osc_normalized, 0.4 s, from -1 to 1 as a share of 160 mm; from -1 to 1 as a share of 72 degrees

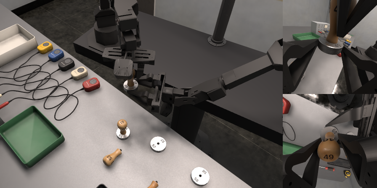R 372 -118 215, 1 1 -100, -44 90 0, 37. L 371 -113 173, 35 -94 -2, -94 -35 0, 49. Camera 796 194 756, -54 -35 -76, -53 85 -1

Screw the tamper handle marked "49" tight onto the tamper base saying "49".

[0.000, 0.000, 0.000, -0.006, -0.003, 0.621, -0.10, 0.000, 0.000, 0.000, 0.000, 0.000, 0.000, -0.16]
